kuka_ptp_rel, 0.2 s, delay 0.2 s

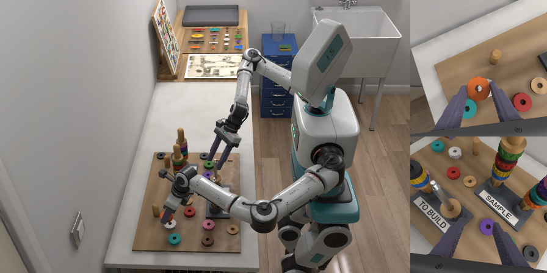R joints 110 32 -112 120 -107 55 61, 469 -35 116, 41 28 -87, 56 -83 -1, 61. L joints 83 43 -80 78 -103 73 18, 641 252 96, 36 -11 -92, -30 -95 0, 48. Torso joints 364. Base. Camera 386 1319 1335, 7 -78 -62, -100 -6 -4

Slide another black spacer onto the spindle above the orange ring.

R: PTP_REL {A1 -1.39, A2 5.06, A3 -0.99, A4 -3.88, A5 2.42, A6 -2.43, A7 -9.01}
L: PTP_REL {A1 2.32, A2 -0.28, A3 1.04, A4 6.73, A5 0.95, A6 3.73, A7 5.20}
L: GRIP(38.6)
